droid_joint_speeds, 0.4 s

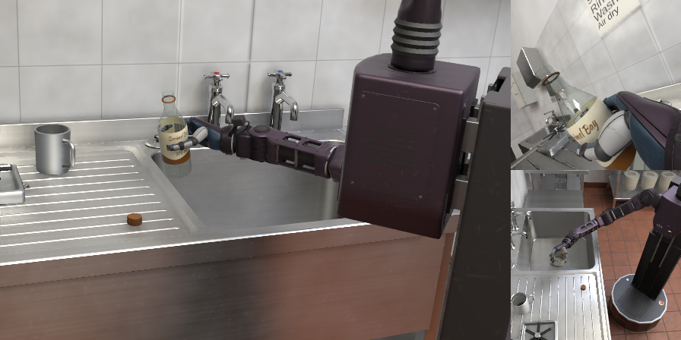R joints 17 41 -5 72 121 -20 -14, 611 -352 1025, 66 70 -28, 75 -60 29, 50, tips 16 7 104, 17 69 105, 4 69 105, -10 70 102, -23 72 92. Torso joints 760. Camera -148 1096 1584, 33 -87 -35, -92 -38 8

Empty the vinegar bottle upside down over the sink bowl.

[0.37, -0.46, -0.05, -0.55, 0.15, -0.19, 0.03, 0.56, 0.000, 0.000, 0.000, 0.000, 0.000, 0.000, 0.000, 0.000, 0.000, 0.000, 0.000, 0.000, 0.000, 0.000, 0.000, 0.001]
